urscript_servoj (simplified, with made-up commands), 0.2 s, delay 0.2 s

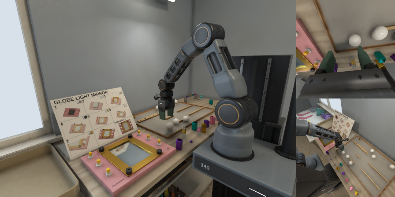R joints 98 20 119 1 42 -9, 9 -384 109, 1 0 -100, -100 -1 -1, 62. Torso joints 499. Base. Camera 686 181 450, -66 -70 -25, -72 69 -3
servoj([1.7078, 0.3414, 2.0757, 0.0132, 0.7308, -0.1566])
rq_move(86)
set_torso([0.499])
set_base([0.000, 0.000, 0.0000])

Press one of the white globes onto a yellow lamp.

servoj([1.7894, 0.3977, 2.0839, 0.0059, 0.6588, -0.2331])
